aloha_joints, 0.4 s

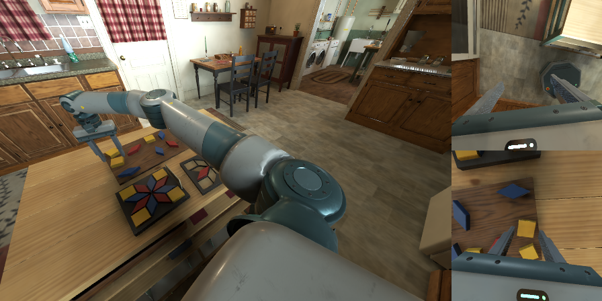R joints 92 18 -97 42 -84 87 -126, 812 -235 57, 0 0 -100, 51 86 0, 66. L joints 2 113 17 126 120 -91 39, 377 440 258, 0 0 -100, 0 -100 0, 128. Torso joints 605. Base. Head -59 41. Camera 99 -70 539, 39 -65 -66, -85 -52 0
[0.038, 1.975, 0.292, 2.201, 2.088, -1.581, 0.687, 1.00, 1.608, 0.312, -1.696, 0.724, -1.462, 1.522, -2.194, 0.51, 0.605, 0.000, 0.000, 0.000, -1.021, 0.714]

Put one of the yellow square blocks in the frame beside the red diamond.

[0.038, 1.975, 0.292, 2.201, 2.088, -1.581, 0.687, 1.00, 1.582, 0.326, -1.700, 0.752, -1.472, 1.494, -2.189, 0.51, 0.605, 0.000, 0.000, 0.001, -1.021, 0.714]
